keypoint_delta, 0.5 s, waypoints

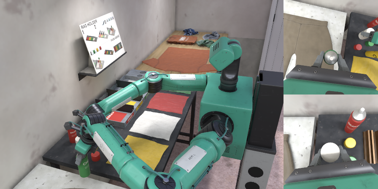R -346 838 1068, -49 87 8, 15 0 99, 53. L -268 716 806, -38 91 15, 35 0 94, 44. Base. Camera 922, -1 47 88, 100 3 0

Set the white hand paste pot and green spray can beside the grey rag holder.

R512429524499500506499500497 L500499500499501496502501504 B500500500
